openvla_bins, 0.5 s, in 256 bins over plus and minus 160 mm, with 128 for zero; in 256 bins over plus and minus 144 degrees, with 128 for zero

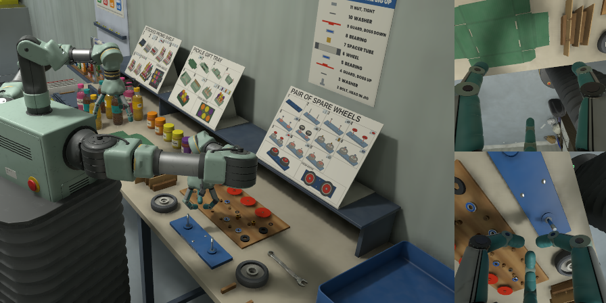R -92 190 1476, -5 89 46, -91 -23 35, 22, tips 0 -19 133, 16 9 133, -16 10 133. L -448 -152 1722, -4 89 46, 84 28 -46, 142, tips 0 82 147, 71 -41 147, -71 -41 147. Base. Camera 923, 4 -89 -46

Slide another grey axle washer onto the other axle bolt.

197 117 169 128 128 128 39 128 128 128 128 128 128 128 128 128 128 128 128 128 128 128 255 128 128 128 128 128 128 128 128 128 128 128 128
